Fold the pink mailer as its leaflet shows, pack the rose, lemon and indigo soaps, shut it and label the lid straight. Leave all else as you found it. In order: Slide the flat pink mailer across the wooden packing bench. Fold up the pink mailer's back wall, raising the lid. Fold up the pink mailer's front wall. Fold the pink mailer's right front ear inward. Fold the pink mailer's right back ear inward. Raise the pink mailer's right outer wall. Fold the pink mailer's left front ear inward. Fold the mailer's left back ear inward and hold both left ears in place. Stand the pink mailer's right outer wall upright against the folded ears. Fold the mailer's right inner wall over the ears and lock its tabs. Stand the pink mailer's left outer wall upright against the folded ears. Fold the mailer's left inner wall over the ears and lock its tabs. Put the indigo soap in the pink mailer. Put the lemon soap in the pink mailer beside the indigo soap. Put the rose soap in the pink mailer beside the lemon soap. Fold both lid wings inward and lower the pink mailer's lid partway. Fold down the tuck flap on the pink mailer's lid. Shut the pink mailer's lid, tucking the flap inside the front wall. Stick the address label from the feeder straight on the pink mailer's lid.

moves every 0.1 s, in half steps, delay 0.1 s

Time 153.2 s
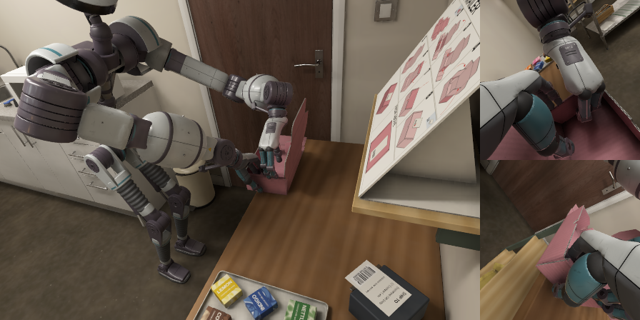C535 R487677458538590479536506593012t521540652i528572653m504572654e390553393 L502662463509599492537504593077t521491653i530394655m506393655e472636590

Rt500501500
hold
Rt500502500i500501501
Rt500498501i502505502m501499500
Rt500500502i502501502m502500500 L502518504m499502501
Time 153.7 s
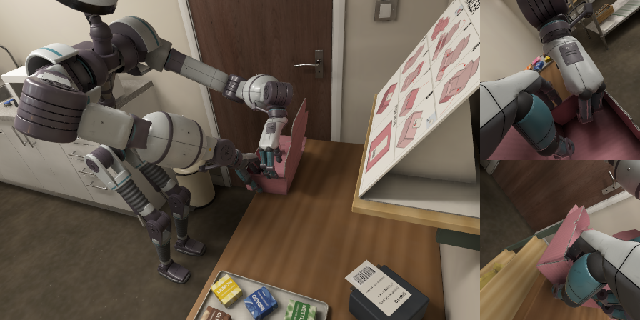C535 R487677458538590479536506593014t521540652i528575653m504573654e390553393 L502662463509599492537504593077t521491653i530394654m506394654e472636590

Rt500501501i502498501 L501510503
Rt500504501i501497501 L501500503m499502500e511484497
Rt500505500i500502500 L502492501
R503506495t500502500i500499500m500499500e502504501 L501488505508500502500
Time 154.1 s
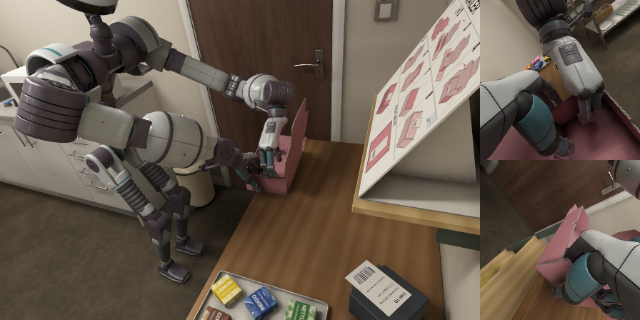C535 R488677458538590480536506593013t521540653i530574655m506573655e390552393 L502661464509599494538502593077t521491653i530393655m505393655e473635590

R507508492499502502500t502516495i500490497m500495498e498514496 L501490510507500509500
Rt503528489i500480493m500490496 L502494508505500507500i499501500m501500500
Rt504530487i500480491m500490495 Lm501499500
Rt504531486i500482492m501491496
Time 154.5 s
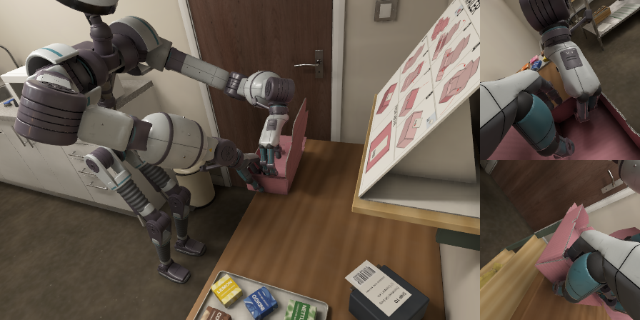C535 R488677457538590479537506593004t522545652i530569653m506570653e389554392 L502660465506600498537500593076t521491653i531393655m505395654e475633589

Rt504531486i499482492
L499502502
hold
hold
